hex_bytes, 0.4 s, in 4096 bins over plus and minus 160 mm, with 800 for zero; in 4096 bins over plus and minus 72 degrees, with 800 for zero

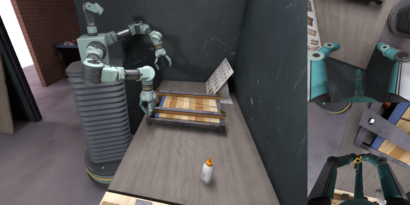R -45 535 867, 0 100 0, 95 0 -30, 12, tips 0 -15 146, 10 5 145, -13 8 146. L 73 422 1422, 24 97 -3, -85 20 -49, 100, tips 0 58 147, 51 -29 146, -50 -29 147. Base. Camera 663, -1 48 88, 100 3 0

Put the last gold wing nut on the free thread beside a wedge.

B767447568017FA79EFFF8008008007FC8108047F97EF8017FF7F88068008008004BA800800800800800800800800800800800800
